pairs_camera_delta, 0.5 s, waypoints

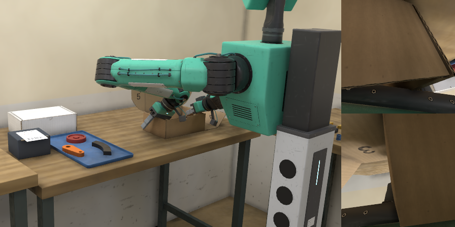R 89 -6 2043, -62 28 73, -73 14 -67, 2. L -96 56 1885, -64 70 33, -56 -12 -82, 55. Base. Camera 571, 5 -97 -25

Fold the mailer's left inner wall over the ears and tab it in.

R: position x=+0 y=+2 z=+4 rotation rx=+1.7 ry=+0.8 rz=+0.6 grip=-2 | L: position x=+3 y=+4 z=+1 rotation rx=+0.8 ry=+0.3 rz=+0.5 grip=-4 | base forward=+0 left=+0 turn_left=+0.0
